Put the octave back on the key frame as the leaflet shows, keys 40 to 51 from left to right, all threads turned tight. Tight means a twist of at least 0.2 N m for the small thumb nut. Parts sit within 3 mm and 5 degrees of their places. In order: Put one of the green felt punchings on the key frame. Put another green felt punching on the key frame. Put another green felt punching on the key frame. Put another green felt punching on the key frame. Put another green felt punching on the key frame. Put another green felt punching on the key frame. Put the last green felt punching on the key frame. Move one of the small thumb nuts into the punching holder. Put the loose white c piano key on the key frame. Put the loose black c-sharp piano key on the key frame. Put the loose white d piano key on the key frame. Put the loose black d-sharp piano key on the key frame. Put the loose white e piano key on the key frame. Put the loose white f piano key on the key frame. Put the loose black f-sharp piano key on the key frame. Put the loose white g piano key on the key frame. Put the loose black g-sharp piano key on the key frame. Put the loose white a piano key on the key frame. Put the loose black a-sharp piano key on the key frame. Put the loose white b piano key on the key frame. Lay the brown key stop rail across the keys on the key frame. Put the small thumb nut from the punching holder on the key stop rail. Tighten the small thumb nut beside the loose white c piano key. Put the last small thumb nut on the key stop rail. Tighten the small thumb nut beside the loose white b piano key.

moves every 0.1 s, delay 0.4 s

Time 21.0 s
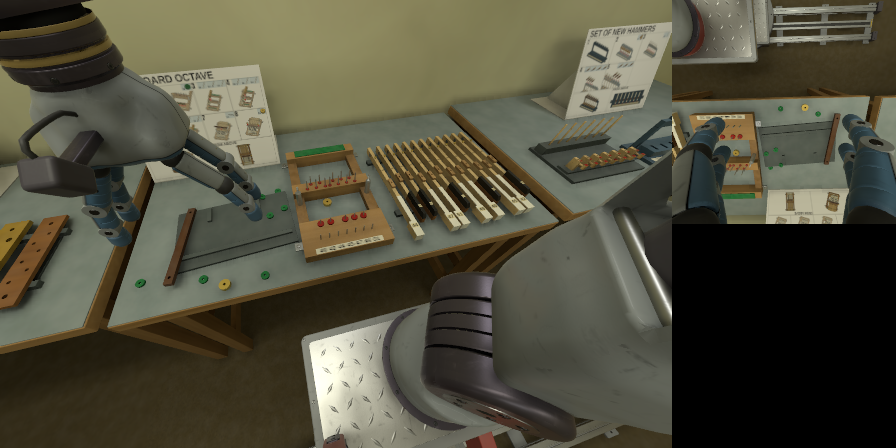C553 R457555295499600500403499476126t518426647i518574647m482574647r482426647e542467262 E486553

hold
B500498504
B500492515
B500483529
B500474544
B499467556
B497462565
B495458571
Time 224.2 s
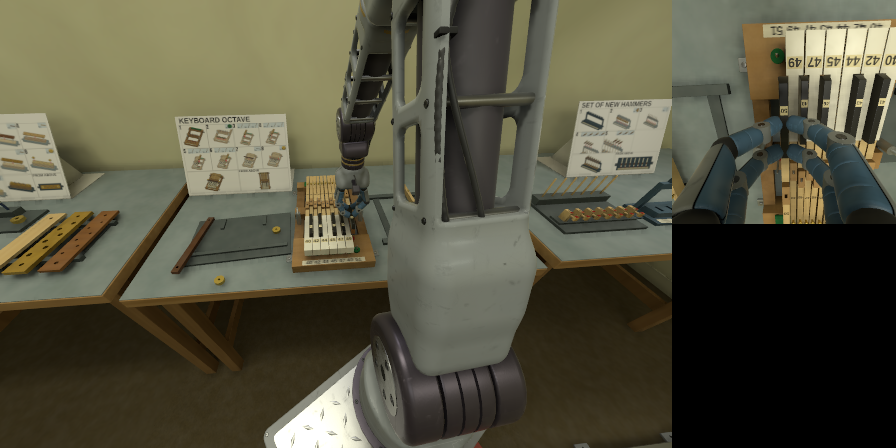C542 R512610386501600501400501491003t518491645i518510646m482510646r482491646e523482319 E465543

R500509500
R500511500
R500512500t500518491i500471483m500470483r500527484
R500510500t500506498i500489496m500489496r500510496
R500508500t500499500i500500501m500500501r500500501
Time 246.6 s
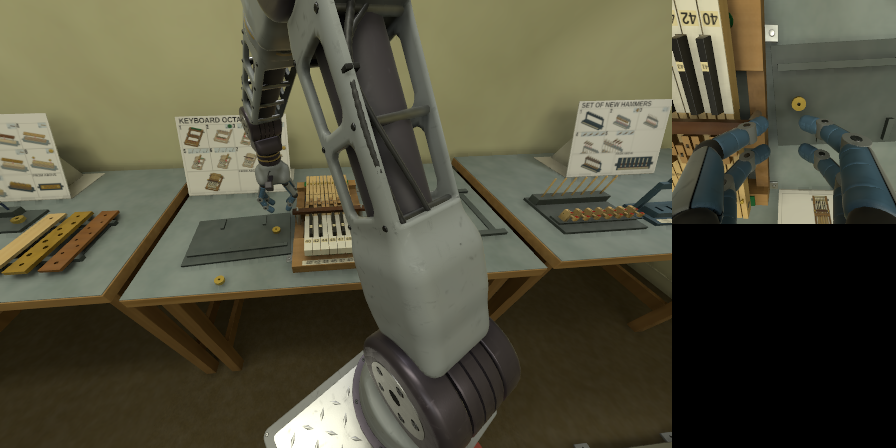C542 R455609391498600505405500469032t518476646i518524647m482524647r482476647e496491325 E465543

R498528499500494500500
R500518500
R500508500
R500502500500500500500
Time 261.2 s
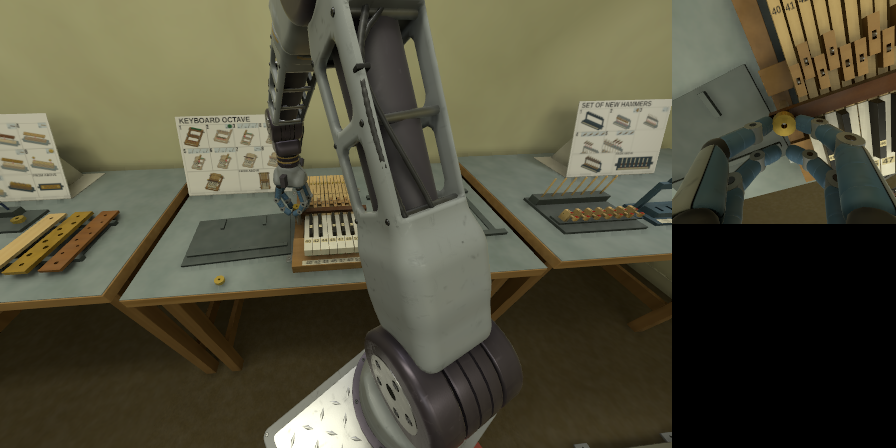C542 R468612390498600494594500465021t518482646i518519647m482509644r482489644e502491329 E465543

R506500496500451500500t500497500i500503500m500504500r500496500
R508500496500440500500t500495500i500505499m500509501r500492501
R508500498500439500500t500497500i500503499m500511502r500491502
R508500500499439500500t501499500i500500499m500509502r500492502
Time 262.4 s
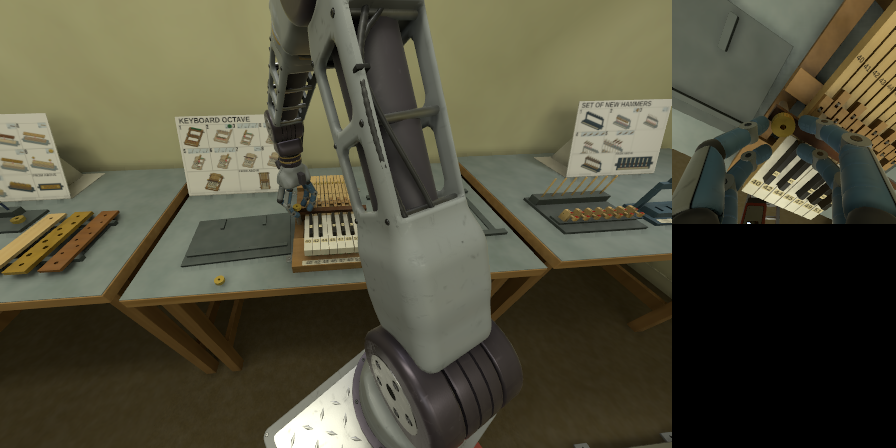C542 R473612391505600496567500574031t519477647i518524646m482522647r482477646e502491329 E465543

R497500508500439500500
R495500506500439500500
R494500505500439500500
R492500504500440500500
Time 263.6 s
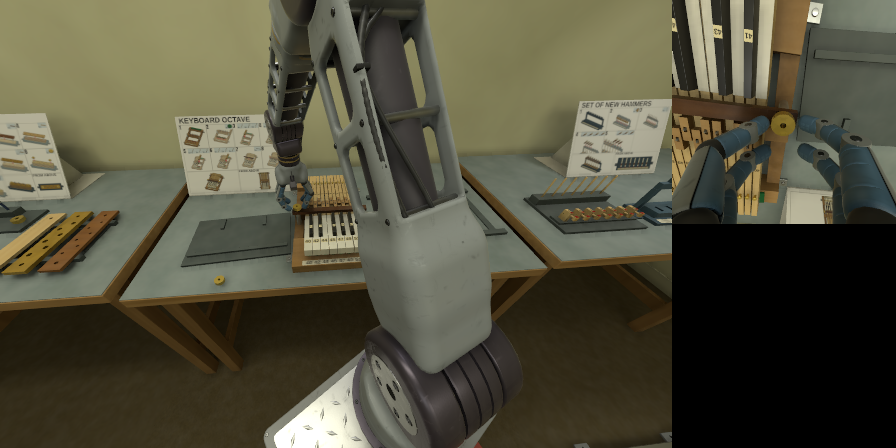C542 R468612398498600507406500466031t519477647i518524646m482523647r482477647e502491329 E465543

R498500492500440500500t500506500i500495500m500495500r500505500
R500500494500457500500t500506500m500495500r500505500
R500500498500481500500t500501500i500495500m500496500r500504500
R500500499t500505498i500493498m500494498r500506498
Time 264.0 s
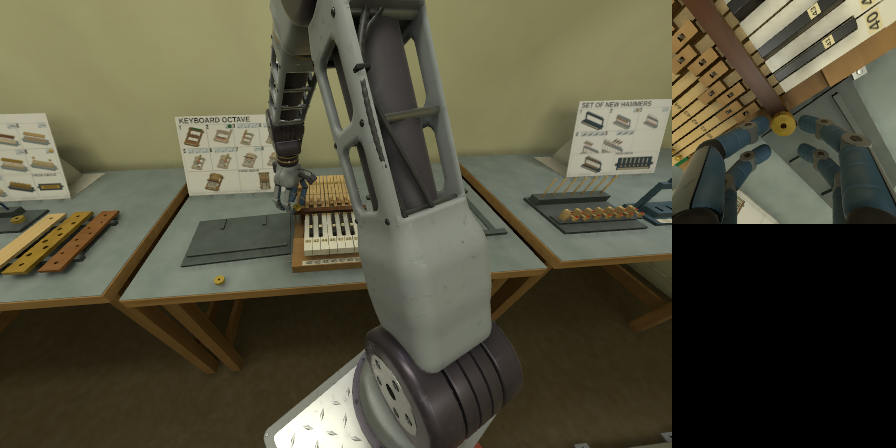C542 R466612396493600502464500407031t519477647i518524646m482523647r482477647e502491329 E465543

Rt500512495i500484494m500486494r500514494
Rt500515494i500479491m500482492r500518492
R500500503500518500500i500480492m500486494r500514494
R500500506500542500500t500515494m500492497r500507497
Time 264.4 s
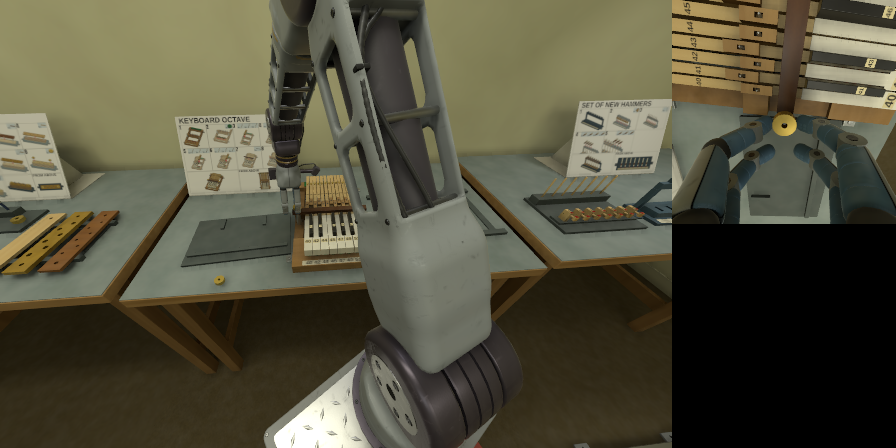C542 R465612393493600499523500403023t519481647i518521647m482518647r482482647e502491329 E465543

R501500508500556500500t500514495i500482493m500495498r500505498
R503500508500559500500t500512495i500483494m500496499r500503499
R504500507500558500500t500511496i500485495m500498500r500502500
R505500506500558500500i500486495m500499500r500501500
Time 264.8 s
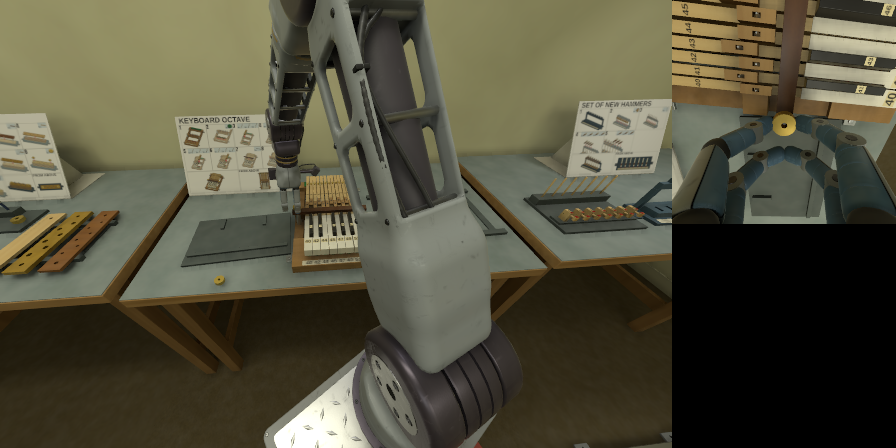C542 R465612394493600499514500401020t519483646i518519646m482506642r482494642e502491329 E465543

R506500504500558499500t500510497i500487496
R507500503500558499500t500509497i500488496m500501500r500499500
R507500501501558500500t500508498i500490497m500502501r500498501
R508500500501559500500t500507497i500492497m500503501r500497501
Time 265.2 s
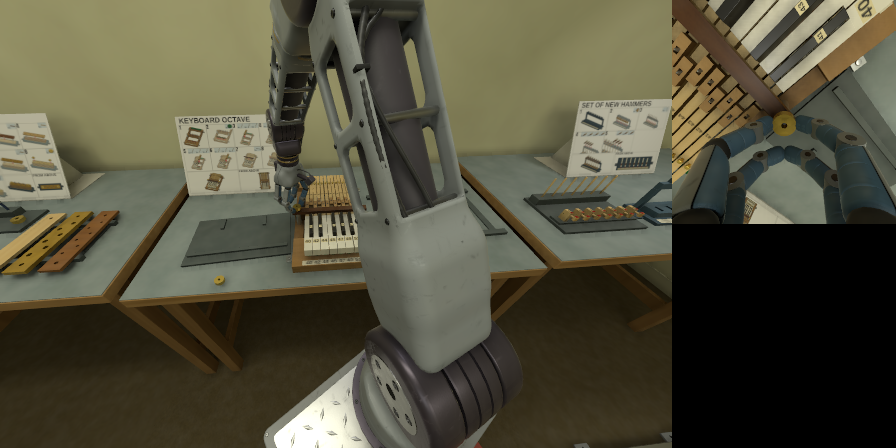C542 R466612397494600504436500423020t519483646i518519646m482506642r482493642e502491329 E465543

R508500498500559500500i500493498m500503501r500497501
R507500496500560500500t500507498i500494498m500503501r500497501
R506500495500561500500t500508498i500492498m500501501r500499501
R505500493500561500500t500512496i500487496m500495498r500505498
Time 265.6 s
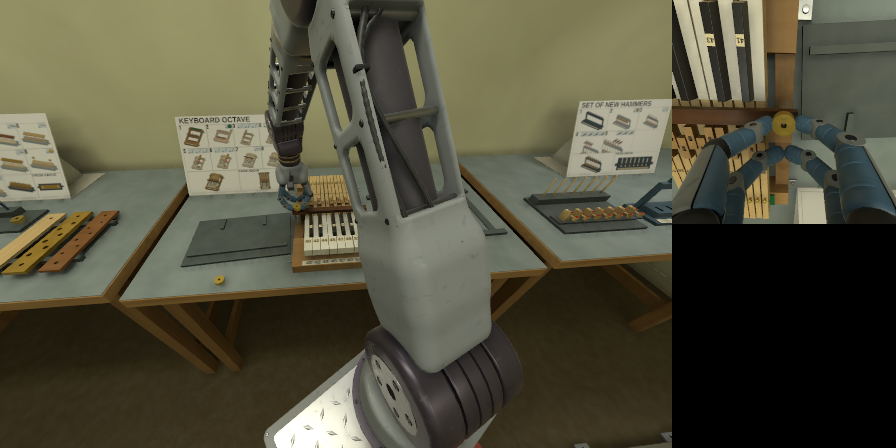C542 R469612399500600507400500497021t518482647i518519646m482507643r482492643e502491329 E465543

R503500493500561500500
R501500492500561499500t500510497i500489497m500497499r500503499
R499500492500562499500t501508497i500491497m500502501r500498501
R498500492501562500500t501507498i500494498m500504502r500496502
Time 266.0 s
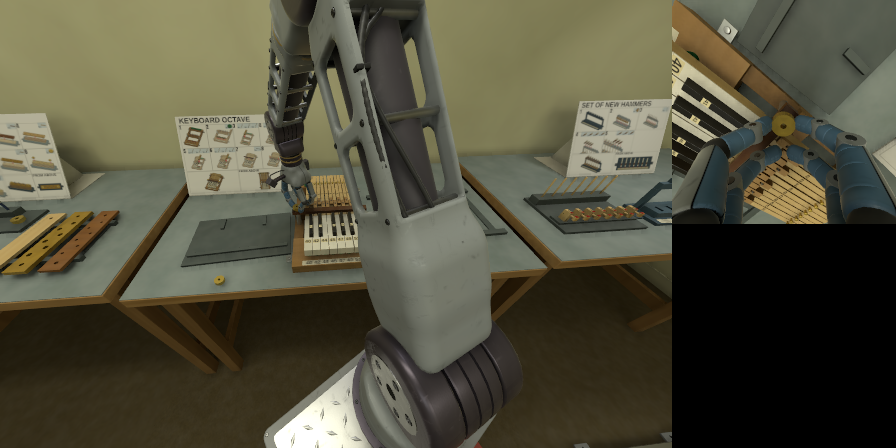C542 R473612397505600504434500575021t518481647i518519646m482510644r482489644e502491329 E465543

R496500493501561500500t501505498i499495498m500505502r500495502
R494500494500561500500i499496499m500506502r500495502
R493500495500561500500t500504498i499496499r500495501
R492500497500561500500t500505498i499495498m500502500r500498500
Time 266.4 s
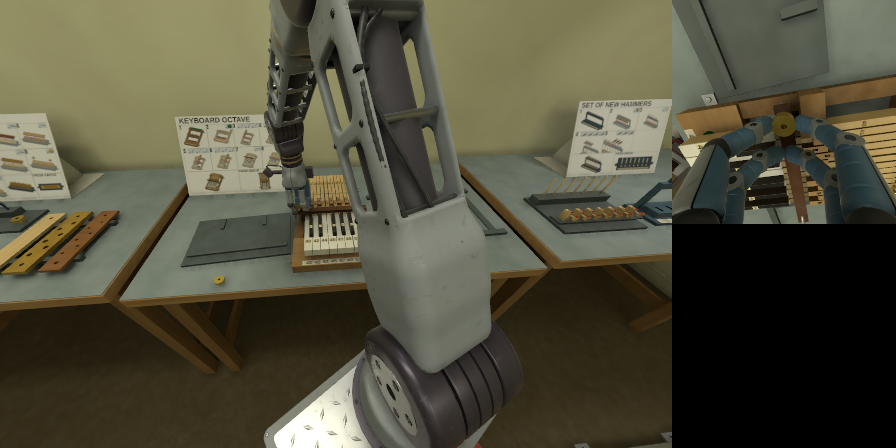C542 R474612393507600498517500598021t518482647i518519647m482507643r482492643e502491329 E465543

R492500498500561500500t500507498i499492497m500497499r500502499
R492500500500561500500t500509497i499487495m500492497r500508497
R492500502500561500500t500506498i500492497m500495498r500505498
R492500504500561499500t500501500i500499500m500502501r500498501
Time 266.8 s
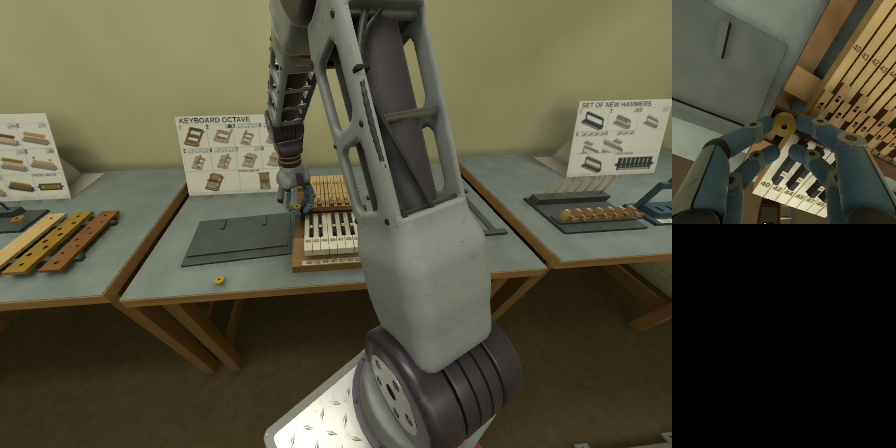C542 R471612390503600494588500548022t519482647i518520647m482513645r482487645e502491329 E465543

R494500504500552499500t500499500i500501501m500506502r500494502
R497500502500529500500t500499500i500501501m500506502r500494502
R500500500500500500500t500498500i500501500m500504501r500496501
R504500497500469500500i500501499m500503500r500497500
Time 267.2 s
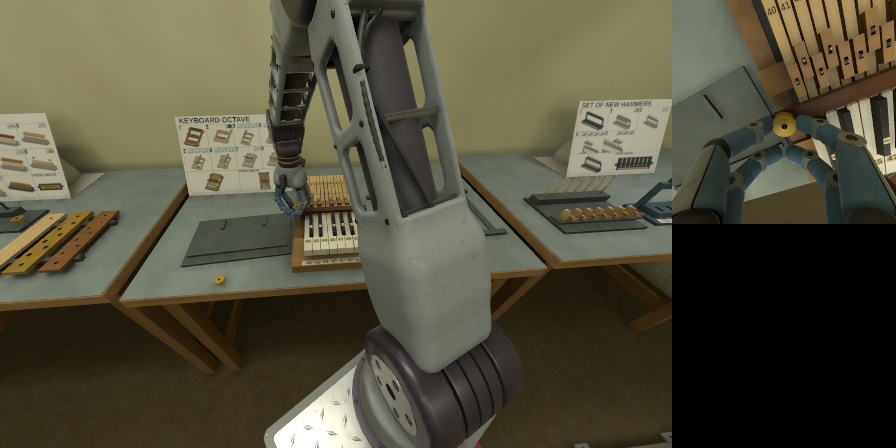C542 R467612391496600494587500451021t518483647i518519646m482508643r482491643e502491329 E465543

R506500496500448500500t500496499i500504499m500505500r500495500
R508500496500440501500i500504500m500505500r500495500
R508500498500439501500t500497500i500502501m500506501r500495501
R509500500500439500500i500500501m500505501r500496501
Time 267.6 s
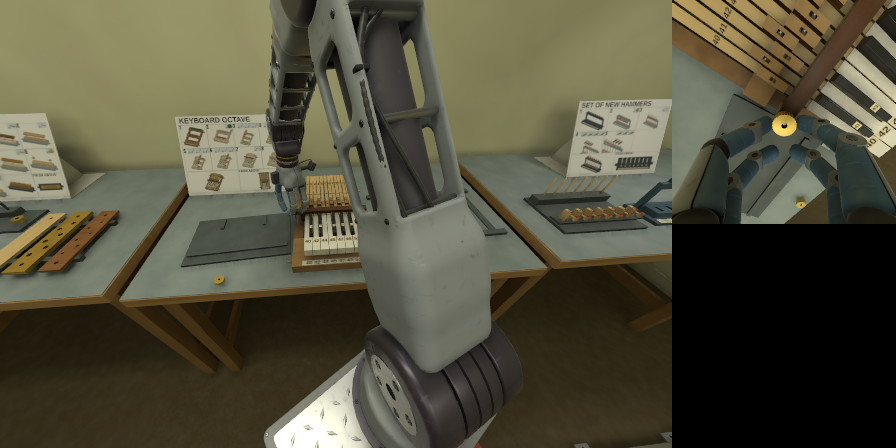C542 R466612391495600495567500426024t518481647i518521647m482514645r482485645e502491329 E465543

R508500502500439500500i500499500m500504501r500497501
R507500504500439500500
R507500506500439500500r500498501
R505500507500439500500
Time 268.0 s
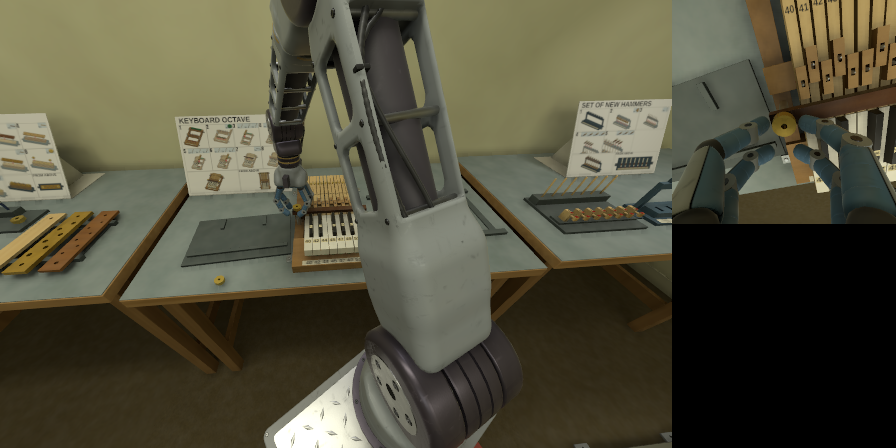C542 R470612390500600493600500510032t518477646i518525647m482520646r482480645e502491329 E465543

R503500508499439500500
R501500508499439500500m500501500
R500500508500439500500
R498500508500439500500
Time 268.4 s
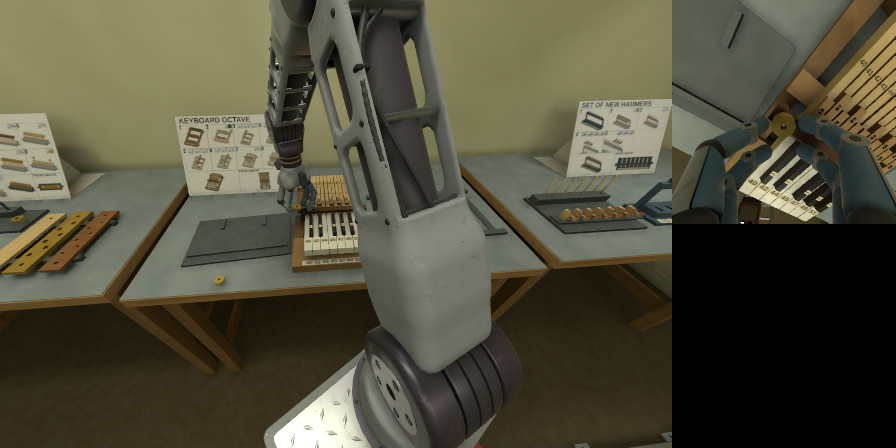C542 R473612392505600496563500577031t518476647i518524647m482523646r482478646e502491329 E465543

R496500508500439500500
R494500507500439501500
R494500505500440501500
R493500503500441500500
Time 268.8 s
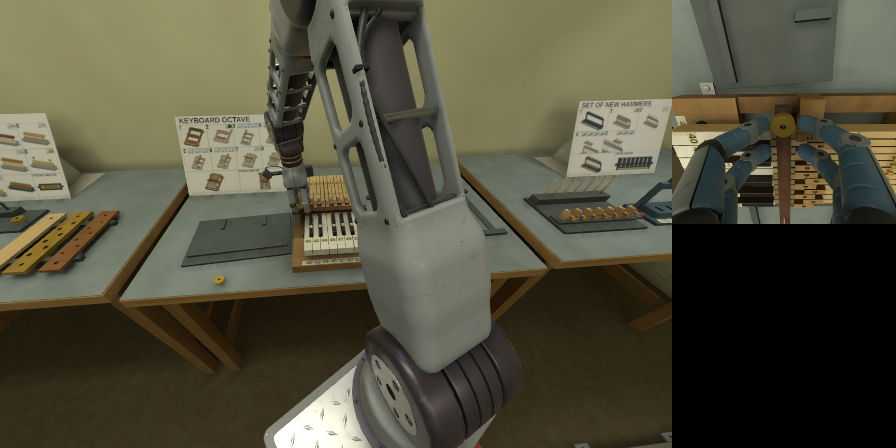C542 R474612395507600501479500598031t518476647i518524647m482523646r482477647e502491329 E465543

R492500501500442500500
R491500500500442500500
R492500499500442500500
R493500497500442500500
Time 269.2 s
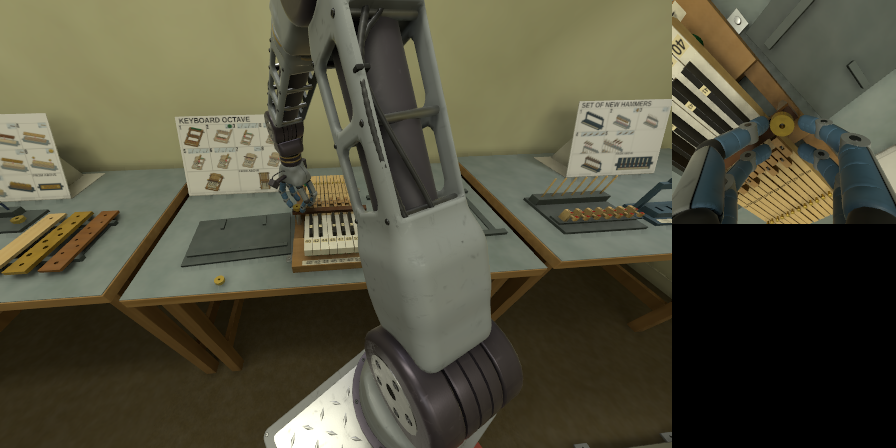C542 R471612398503600506411499545031t518476647i518524647m482524646r482477647e502491329 E465543

R494500495500442500500
R495500493499442500500
R496500492499441500500t500502500i500498500m500499500r500502500
R498500493500440500500t500505500i500495500m500496500r500505500
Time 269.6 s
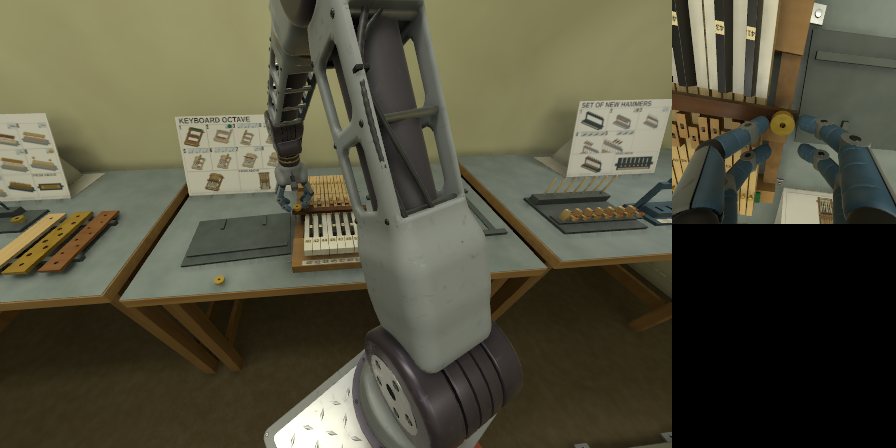C542 R468612398497600507407500462031t518476647i518524647m482524646r482477647e502491329 E465543

R500500492500443501500t500505500i500494500m500495500r500506500
R500500494500462501500t500505500i500494500r500505500
R500500498500485500500t500501500i500500499m500496500
Rt500507498i500491497m500493498r500508497
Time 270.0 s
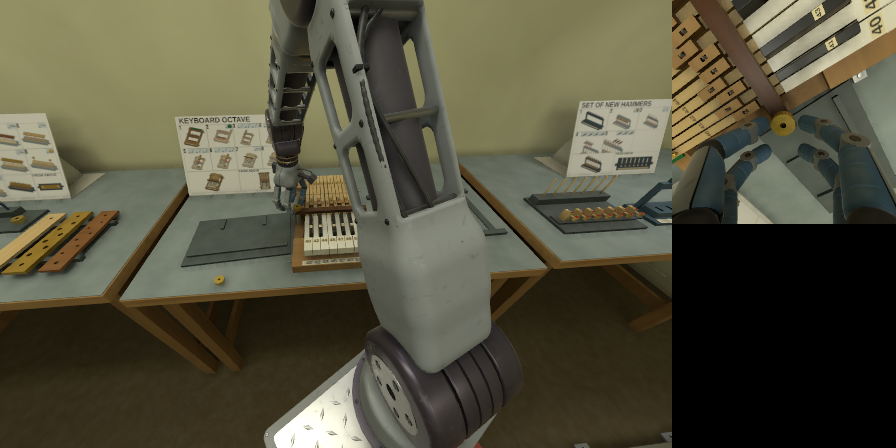C542 R465612395494600502468500405031t518477647i518523647m482524646r482477647e502491329 E465543

Rt500513495i500482493m500485494r500516493
R500500501500502500500t500515494i500477491m500482492r500519491
R500500503500522500500t500513495i500480492m500488495r500512495
R500500507500546500500i500481493m500495498r500505498
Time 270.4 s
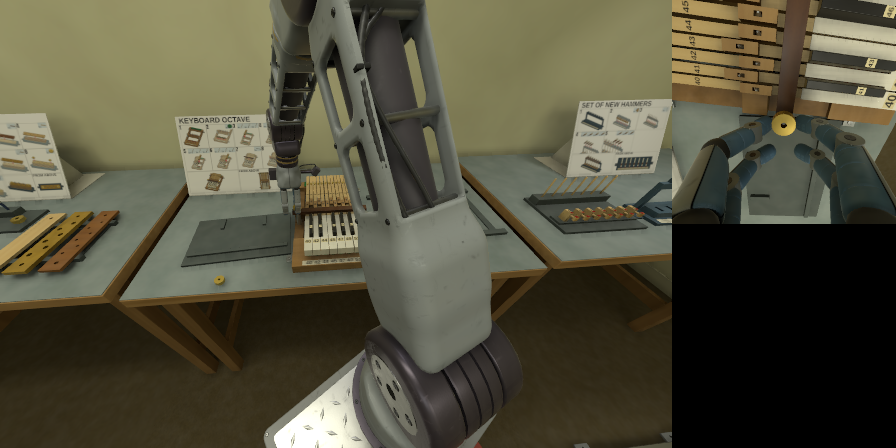C542 R465612393493600499523500403023t518481647i518520647m482519646r482483647e502491329 E465543

R501500508500557500500t500511496i500483494m500497500r500503500
R503500508500558500500t500509497i500486496m500500501r500500501
R505500507500558500500t500508497i500488496m500501501r500499501
R506500506500559500500t500506498i500490497m500503501r500497501
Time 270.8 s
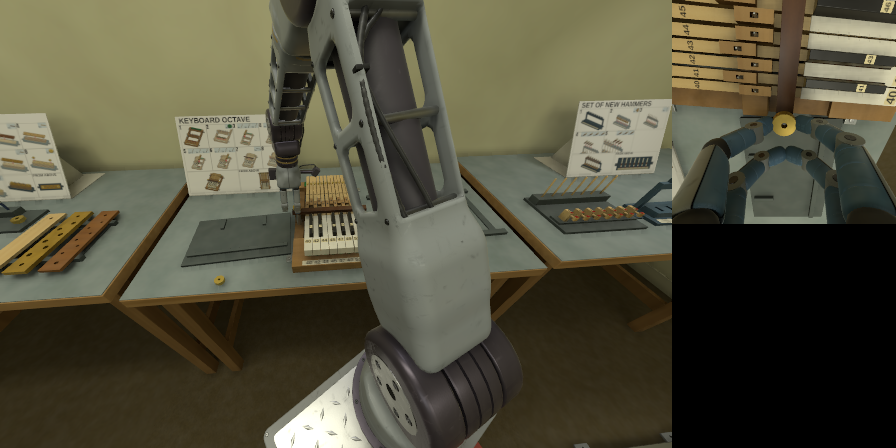C542 R465612394493600499511500401020t518483646i518518646m482507642r482495641e502491329 E465543

R506500504500559499500t500505499i500492498m500504502r500495502
R507500503500558499500i500493498m500505502
R508500501500558500500m500504501r500496501
R508500499501558500500t500505499i500495499r500497501
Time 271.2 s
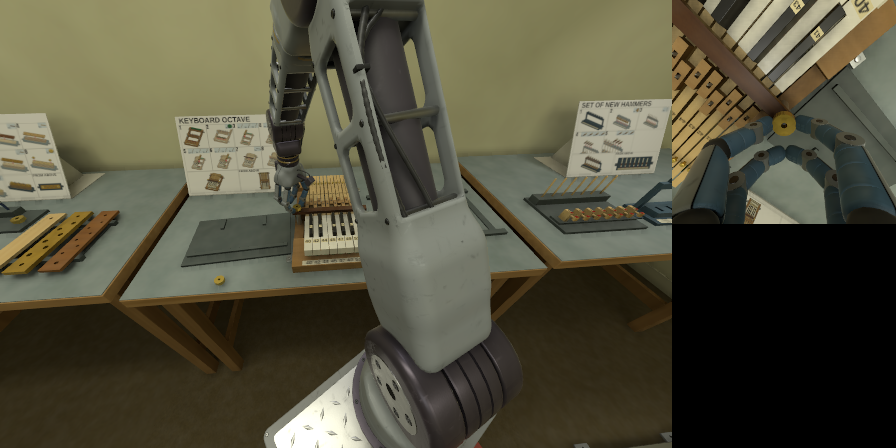C542 R466612397494600504433500426020t518482647i518519647m482508643r482494643e502491329 E465543

R507500497501559499500t500504498i500496499m500503500r500497501
R507500496500560499500i500496499m500503501r500497501
R506500495500561500500
R505500493500561500500t501507498i500493498m500498500r500502499
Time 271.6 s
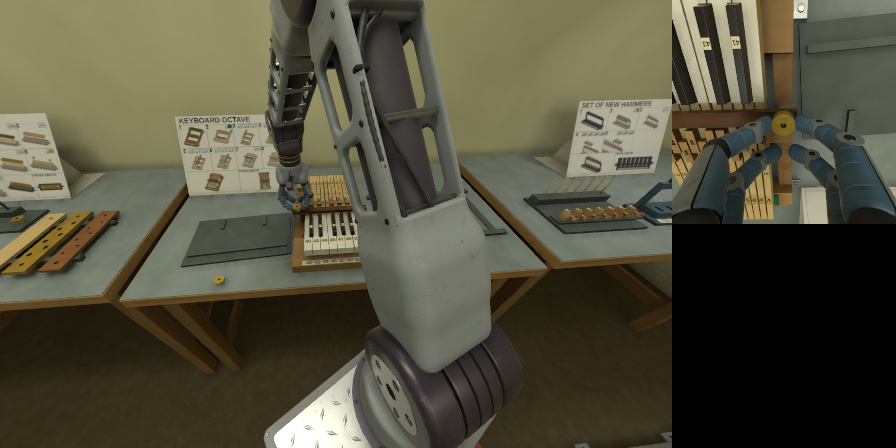C542 R470612399500600507400500502021t518481647i518518647m482513645r482490645e502491329 E465543

R503500492500561500500t501511496i500488496m500492497r500508497
R501500492500562500500t501514495i500483494m500487495r500513495
R499500492501562500500t500512495i500484494m500491496r500509496
R497500492500561500500t500511496i500487495m500497499r500503499
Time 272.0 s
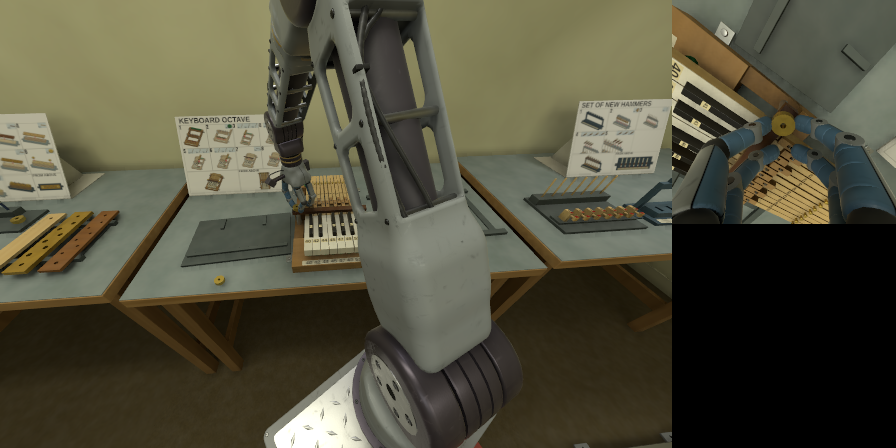C542 R473612397506600504437500578022t518481647i518519647m482516646r482486646e502491329 E465543

R495500493500561500500t500509497i500490497m500502501r500498501
R494500494500561500500t500507498i500491497m500503501r500497501
R493500495500561499500i500492497m500504501r500496501
R492500497500561500500t500506498i500493497m500504501r500496501
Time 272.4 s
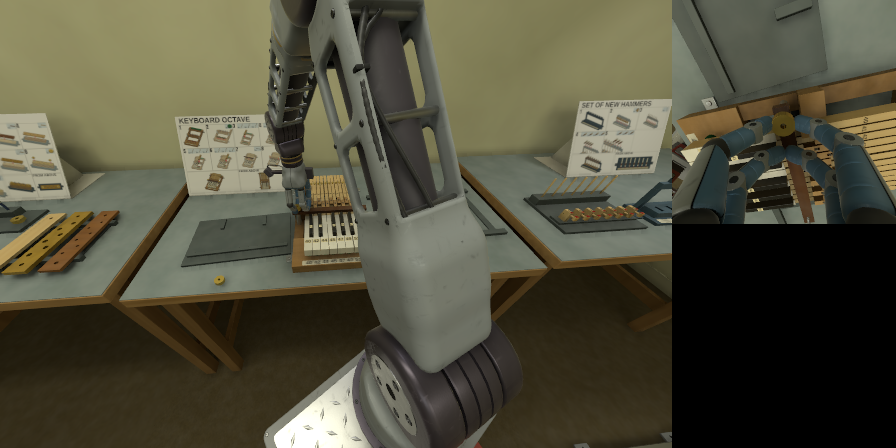C542 R474612393507600499522500597020t518482647i518518647m482508643r482495642e502491329 E465543

R491500499501561500500t500506498i500494498r500497501
R491500501501561500500i500492498r500499501
R492500503500561500500t500503499i500496499m500499500
R493500504500561500500t500499500i500499500r500501500
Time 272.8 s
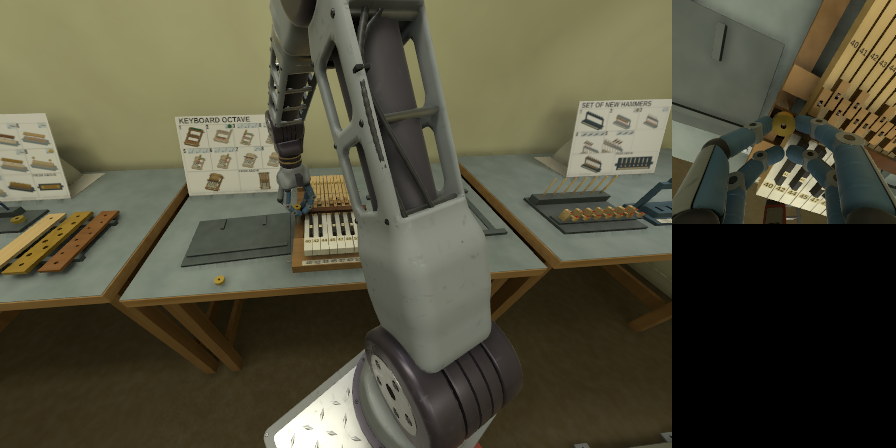C542 R472612390503600494590500544021t518482647i518518647m482510644r482492643e502491329 E465543

R494500504500548500500i500501500m500499500
R497500502500524500500t500499500m500501500r500500499
R501500499500493500500t500499500i500501500m500502500r500499500
R504500497500463500500r500498500
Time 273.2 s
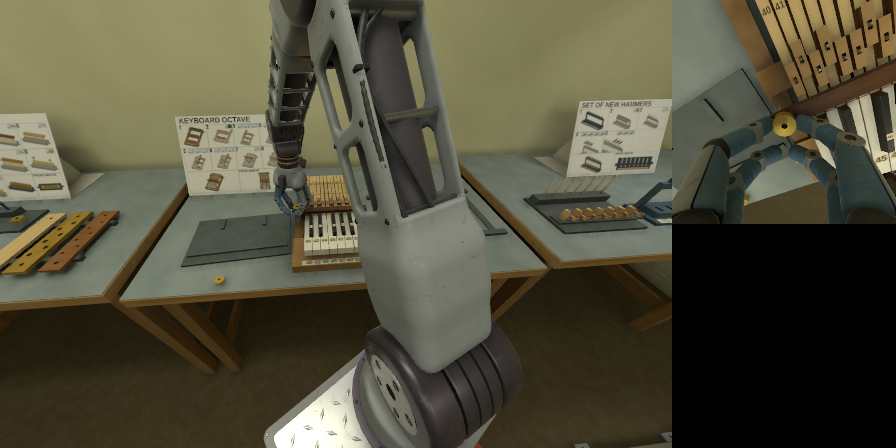C542 R468612390497600494590500457021t518482647i518520647m482513644r482489645e502491329 E465543

R507500496500445500500t500495499i500504499m500506500r500494500
R508500497499440500500t500496499m500508501r500490501
R509500499499439500500t501497500m500508502r500490502
R509501501500439500500i500501500m500506502r500492502
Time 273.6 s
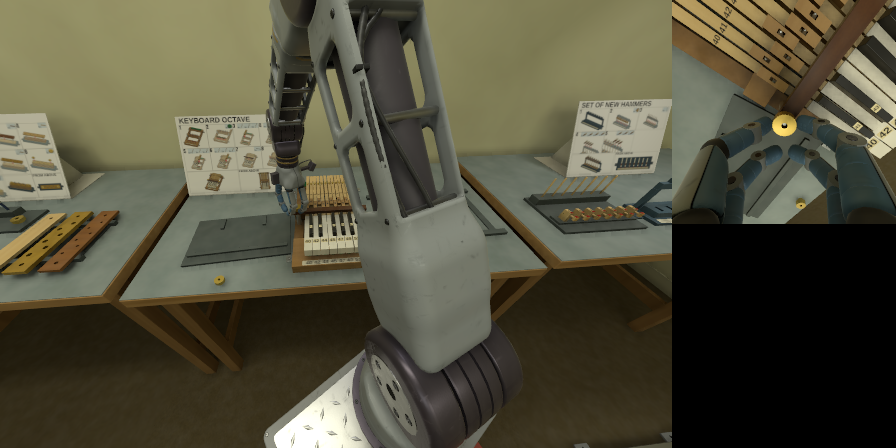C542 R466612391495600495569500428025t518480647i518521647m482512644r482490644e502491329 E465543

R508500502500439501500i500499500
R507500504500439500500m500502501r500497501
R506500506500439500500
R504500507500439500500m500501500
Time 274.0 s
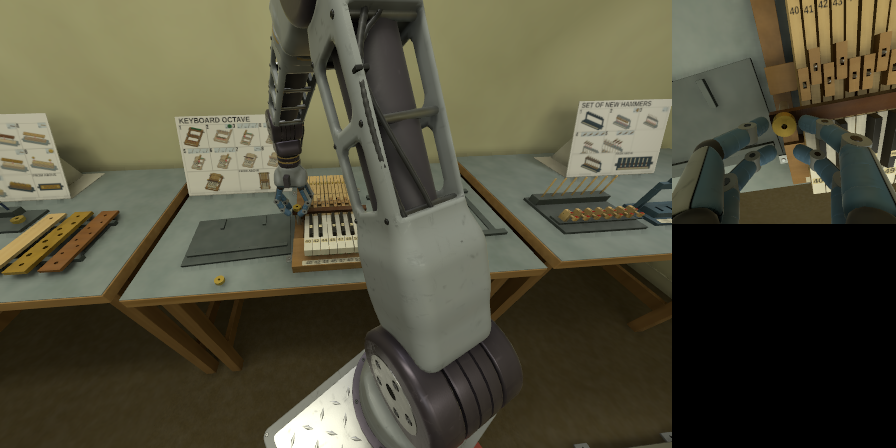C542 R470612390500600493600500503032t518476646i518525646m482519645r482482645e502491329 E465543

R503500508499439500500
R501500508499439500500
R500500508500439500500
R498500508500439501500
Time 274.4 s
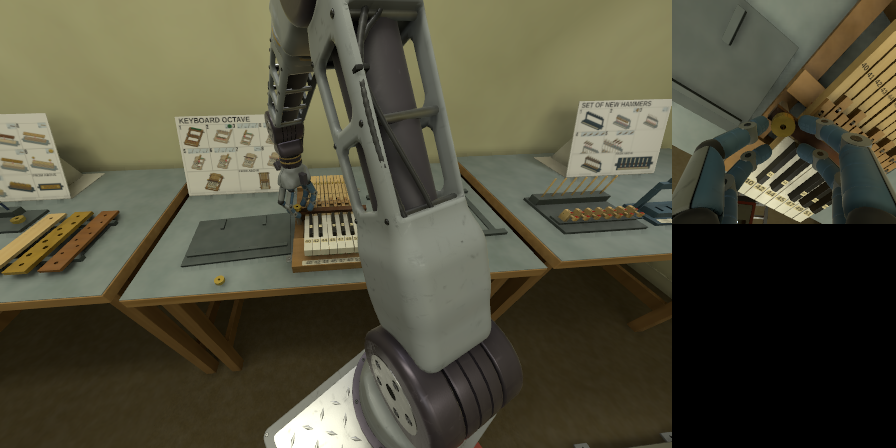C542 R473612392506600497551500586032t519476647i518524646m482523647r482477647e502491329 E465543

R495500507500439500500
R494500507500439500500
R493500505500440500500
R493500503500441500500
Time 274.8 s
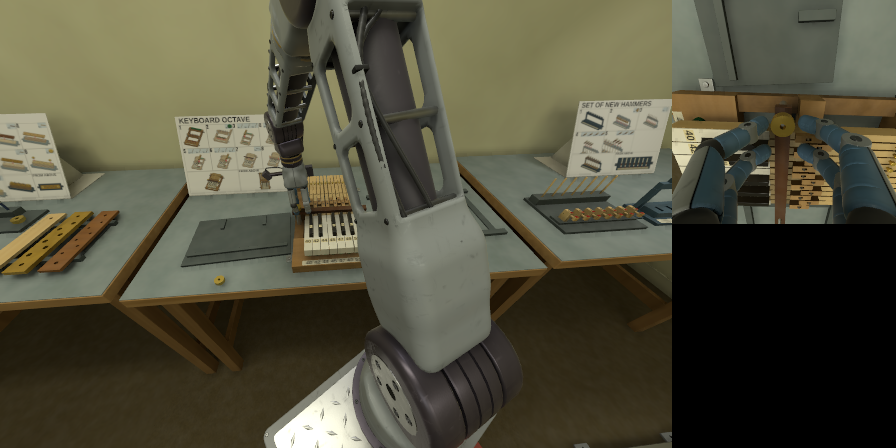C542 R474612395507600502475500597032t519476647i518524646m482523646r482477647e502491329 E465543

R492500501500442500500
R492500500499442500500
R492500498499442500500
R493500496500442501500
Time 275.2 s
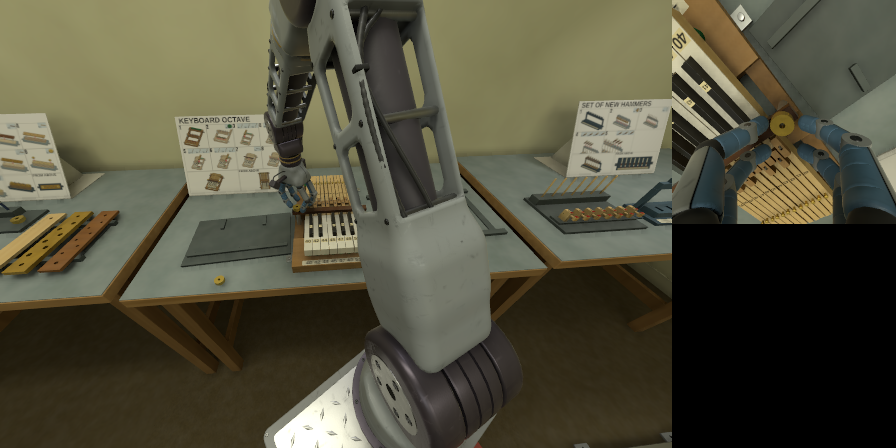C542 R471612398503600506409500541032t519476647i518524646m482523646r482477647e502491329 E465543

R494500494500442501500
R495500493500442500500
R496500493500441500500t500502500i500498500m500498500r500502500
R498500492499440500500t500505500i500495500m500495500r500505500
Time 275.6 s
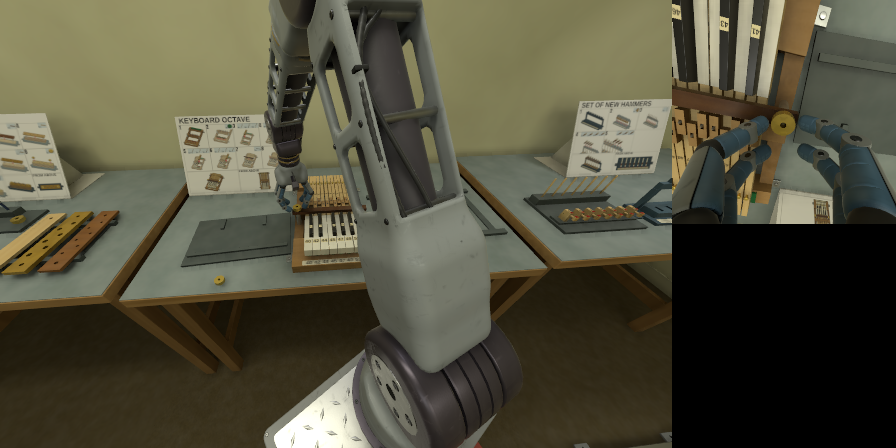C542 R468612398497600506409500458032t519476647i518524646m482523646r482477647e502491329 E465543

R500500493499445500500t500505500
R500500495500467500500t500505500i500496500m500495500r500505500
R500500499500488500500t500501499i500499499m500499499r500502499
R500500500t500507497i500489496m500490496r500510496
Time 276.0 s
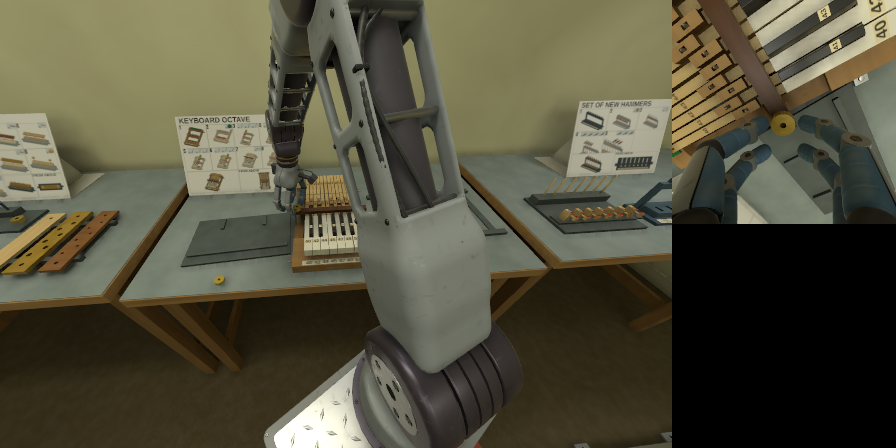C542 R465612395493600502472500404031t519476647i518523646m482523646r482477647e502491329 E465543

Rt500514494i500480492m500482492r500518492
R500500501500506500500t500516493i500475489m500479490r500521490
R500500504500527500500i500476490m500486494r500515493
R501499507501547500500t500516494i500475490m500489496
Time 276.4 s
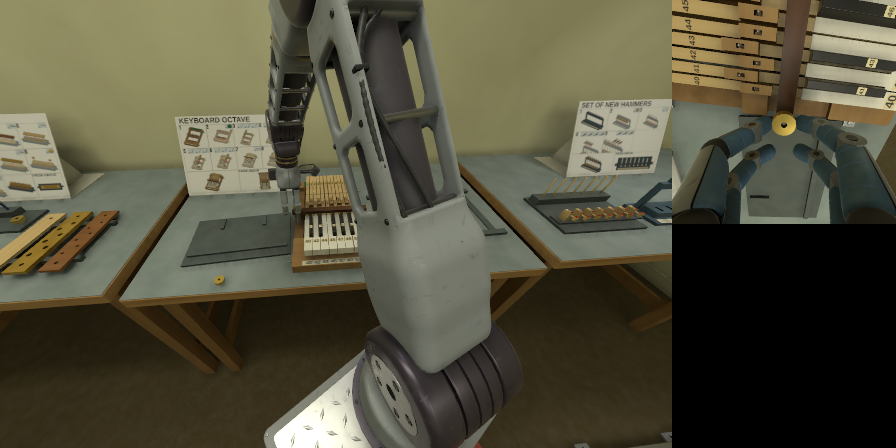C542 R465612393493600498524500403024t519481647i518520647m482518646r482482647e502491329 E465543

R502499508501556500500r500511496
R503499507500558500500
R505500507500559500500i500476490
R506500506500559500500t500515494i500479491m500492496r500509496
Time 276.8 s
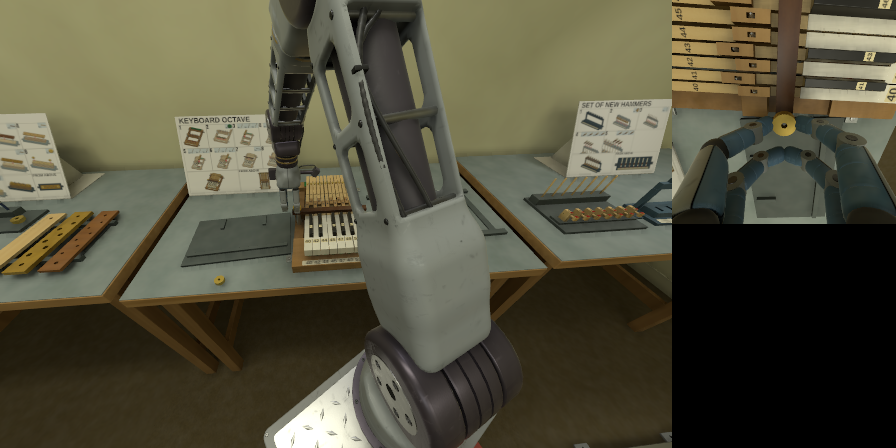C542 R465612394493600499508500400020t519483646i518519646m482506641r482494641e502491329 E465543

R507500504500559499500t500513495i500482493m500495498r500506497
R507500502500559499500t500511496i500484494m500497499r500504498
R508500500500558500500t500510496i500486495m500498499r500502499
R508499499501558500500t500510497i500487496m500499500r500501500
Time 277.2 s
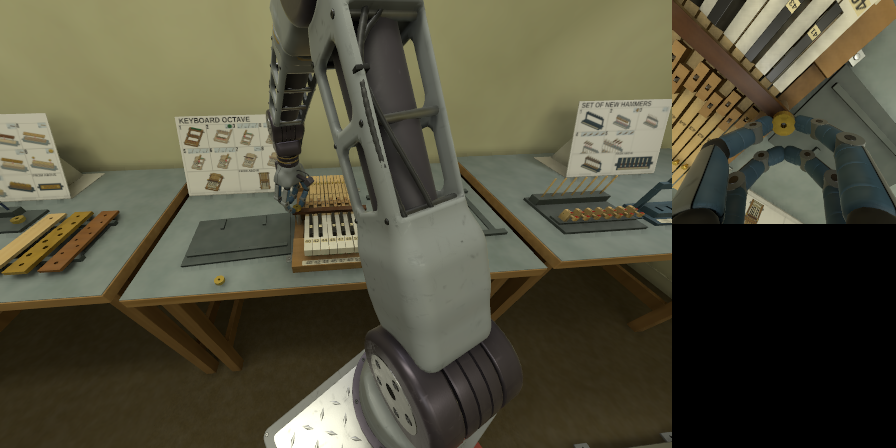C542 R466612397495600505431500428020t519482646i518518646m482506642r482494642e502491329 E465543

R507500497500559499500t500509497i500488496m500500499r500501500
R506500496500559500500i500488496m500501500r500501500
R506500495500559500500t500508497i500490497r500499500
R504500493500559500500i500491497m500501501
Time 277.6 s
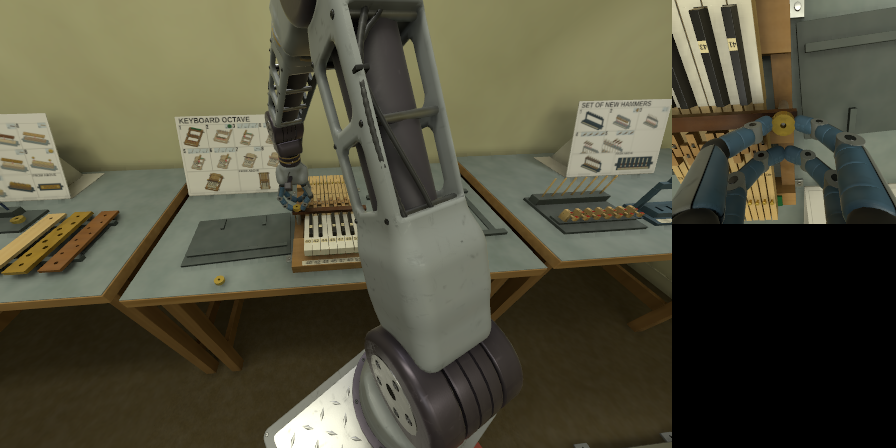C542 R470612399500600507400500505020t519482646i518518646m482506643r482494642e502491329 E465543

R502500492500559500500
R501500492500558500500t500509497i500490497
R499500492500558499500t500510496i500489496m500498499r500501499
R498500492500559499500r500502499
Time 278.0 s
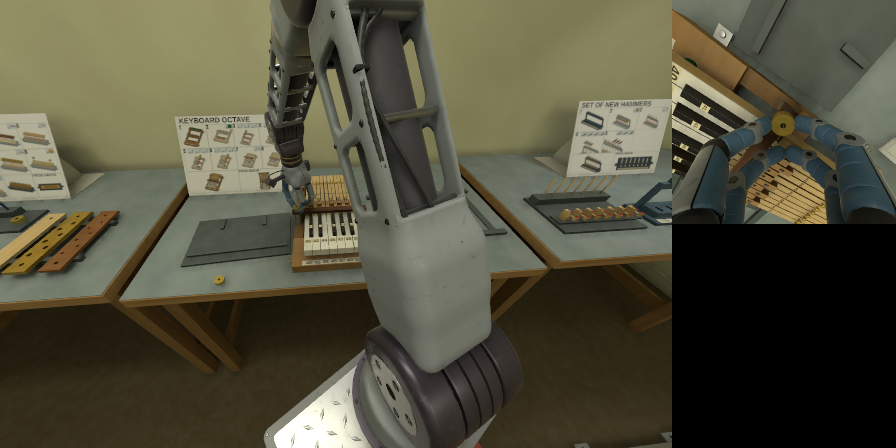C542 R473612397505600504439500579021t518481647i518518646m482508643r482493643e502491329 E465543

R496500493501559500500t501509497
R495499494501559500500t501506498i500492497m500499500r500501500
R494499495500559500500t500502499i500498499m500500501r500500501
R494500496500553500500t500499500i500501500m500501500r500499500
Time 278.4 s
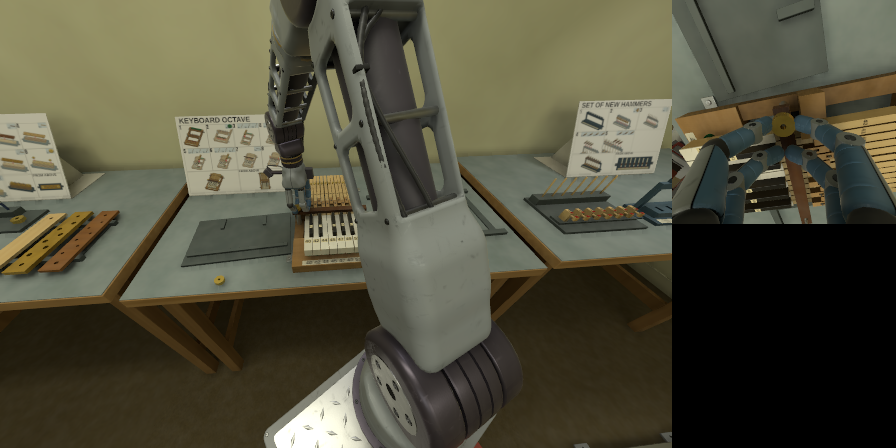C542 R473612393507600498530500595020t518482646i518518646m482508643r482493643e502491329 E465543

R497500497500532500500m500501500r500499500
R499500499500507500500t500499500m500502500r500498500
R503500501500479500500t500499500i500501500m500502500r500498500
R505501503500459500500t500496500i500503500m500504500r500496500
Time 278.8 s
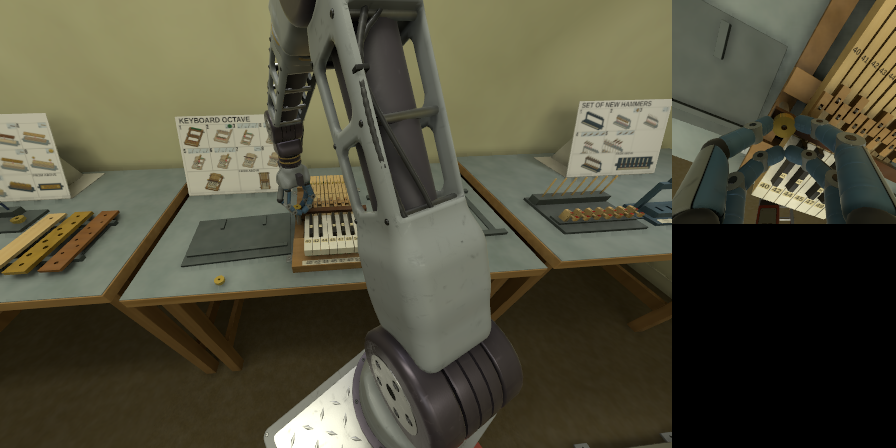C542 R471612391503600494587500549021t518482646i518519646m482508643r482493643e502491329 E465543

R506501504499450500500t500496500i500505500m500504500r500496500
R506500505499448500500t500497500i500503500m500504501r500496501
R504500506500448500500i500501500m500508502r500492502
R503500507500448500500m500509503r500491503
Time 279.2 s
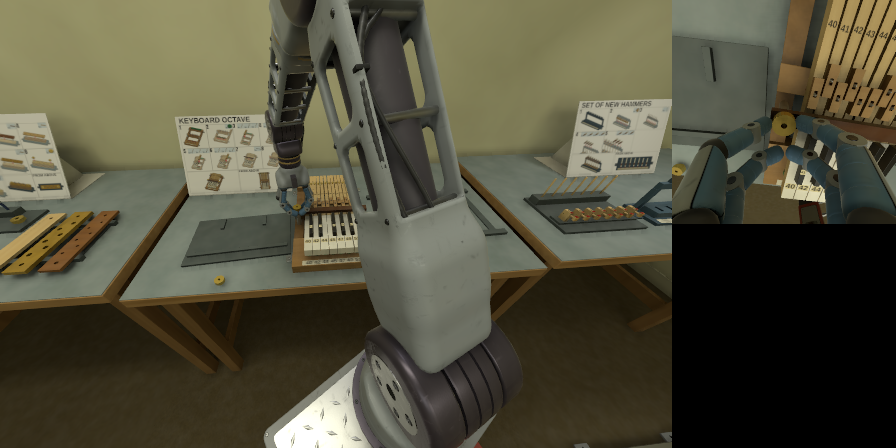C542 R471612390502600494594500535024t518480646i518520647m482509643r482491643e502491329 E465543

R501500507500449500500m500508502r500491502
R501500507500454500500m500505501r500494502
R500500504500472500500m500503501
R500500501500490500500r500498501
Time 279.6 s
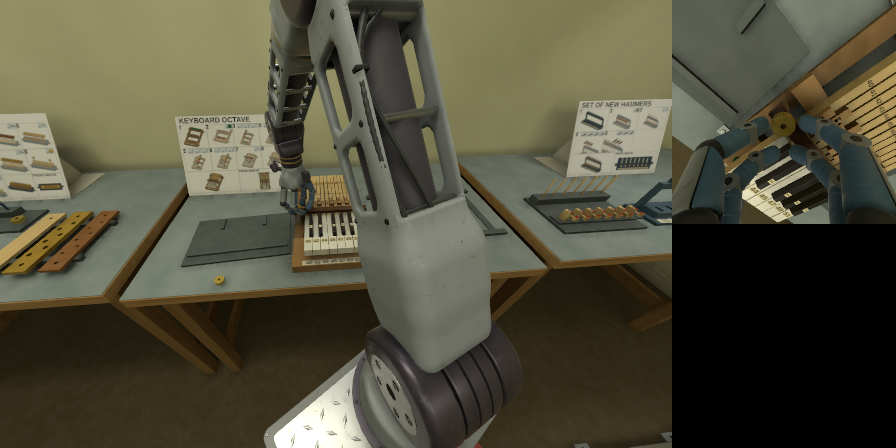C542 R473612392506600497545500589032t518476647i518524647m482514644r482487644e502491329 E465543

hold
hold
R501500500
R501500499499500501500t500502500i500498500m500498500r500502500
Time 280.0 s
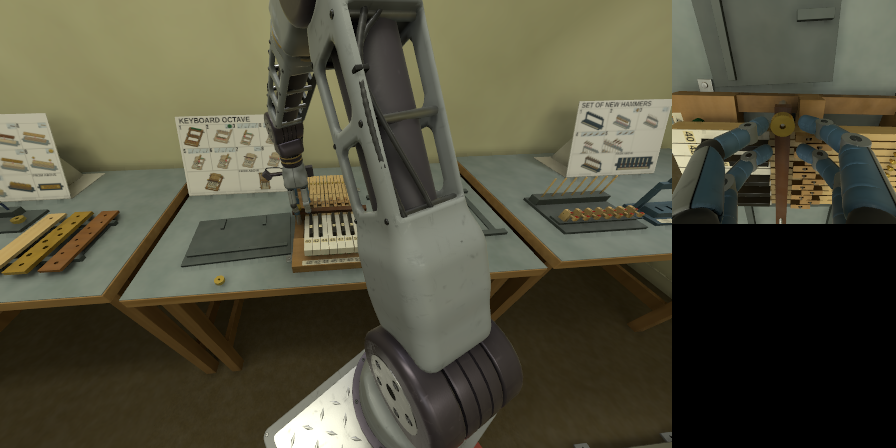C542 R474612395507600501485500599031t518476647i518524647m482522646r482478646e502491329 E465543

R501500499t500505500i500495500m500495500r500505500
R500500500500500500500m500495500
R500500500t500505500i500495500m500494500r500505500
Rt500505500i500499500m500494500r500505500
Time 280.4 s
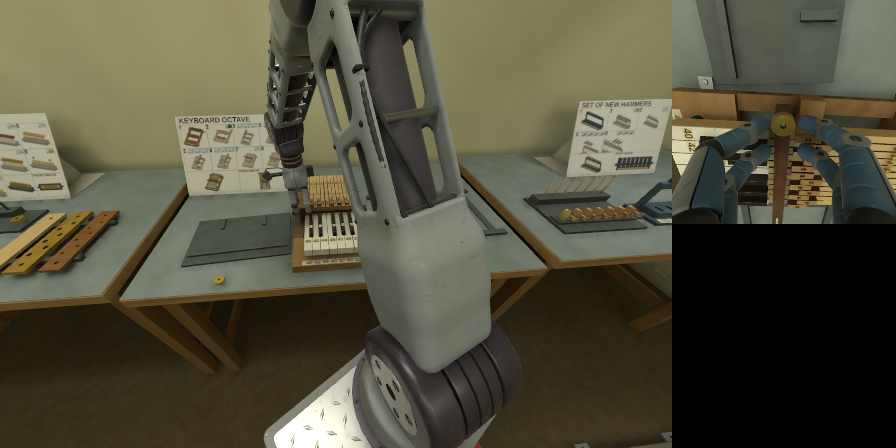C542 R474612395507600501483500599031t518476647i518524647m482523647r482477647e502491329 E465543

Rt501500500m500494500r500505500
Rm500494500r500505500
Rm500494500r500505500
Rm500494500r500505500
